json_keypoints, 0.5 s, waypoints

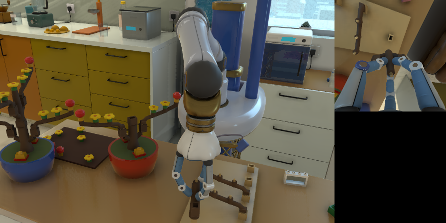R 673 143 140, 12 4 -99, 97 -21 11, 13, tips 0 -15 146, 12 6 146, -13 7 146. Base. Camera 1198 289 585, -84 -35 -42, -39 92 1
{"arm": {"points": [659.1, 138.3, 259.1, 657.6, 146.0, 138.3, 689.3, 139.2, 141.9], "thumb": [0.0, -14.8, 146.0], "index": [11.7, 6.5, 145.9], "middle": [-12.7, 7.3, 146.0]}, "base": [0.0, 0.0, 0.000]}

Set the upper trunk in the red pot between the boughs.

{"arm": {"points": [603.3, 54.6, 314.3, 605.9, 61.3, 194.1, 625.7, 60.1, 196.2], "thumb": [0.0, 1.2, 136.9], "index": [-7.4, -4.5, 133.9], "middle": [6.3, -4.9, 132.9]}, "base": [0.1, 0.1, 0.000]}
